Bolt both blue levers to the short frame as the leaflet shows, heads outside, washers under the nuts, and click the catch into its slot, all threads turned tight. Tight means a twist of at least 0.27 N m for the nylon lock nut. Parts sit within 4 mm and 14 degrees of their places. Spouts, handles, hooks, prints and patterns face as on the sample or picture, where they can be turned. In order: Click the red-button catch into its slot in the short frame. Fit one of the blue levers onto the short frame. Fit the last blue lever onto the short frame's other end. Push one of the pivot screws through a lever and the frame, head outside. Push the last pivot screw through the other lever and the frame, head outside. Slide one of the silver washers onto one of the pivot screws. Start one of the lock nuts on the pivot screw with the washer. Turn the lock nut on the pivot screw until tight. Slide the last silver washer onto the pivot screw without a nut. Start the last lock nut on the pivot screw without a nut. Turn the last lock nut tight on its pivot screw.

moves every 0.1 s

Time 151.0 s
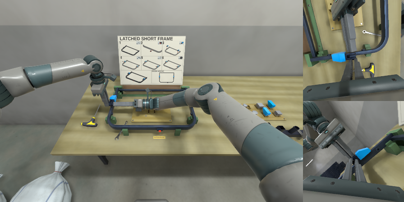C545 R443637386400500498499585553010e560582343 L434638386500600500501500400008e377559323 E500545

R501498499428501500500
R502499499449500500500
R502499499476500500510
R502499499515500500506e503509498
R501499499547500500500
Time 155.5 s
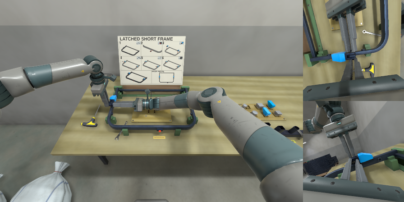C545 R443637386400500499499539592016e563586341 L434639386500600500501500400008e377559323 E500545

R502499498571500500500
R501499498574500500500
R501499498575500500500
R501499499576500500500
R502499499576500500500
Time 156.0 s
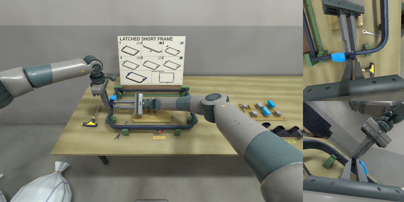C545 R443637386400500499499446584016e566592339 L434639386500600500501500400008e377559323 E500545

R502499499577500500500
R501498498576499500500
R501498499561500500500
R501499499536500500484
R501499499500500500500
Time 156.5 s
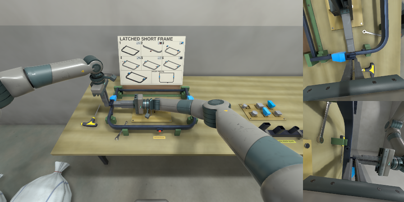C545 R443637386400500499500400502010e568597337 L434639386500600500501500400008e377559323 E500545

R501499499466500500500
R501499499442500500500
R501499499429500500500
R501499499425500500500
R501498499424500500500
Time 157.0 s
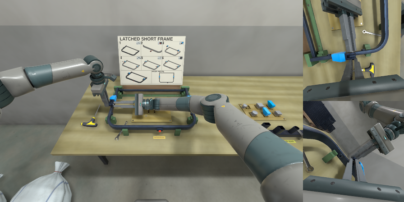C545 R443637386400500499499437578010e566592339 L434639386500600499501499400008e377559323 E500545

R501498499424500500500
R501498499424500500500
R501498499424500500500
R501498499424500500500
R501498499424501500500
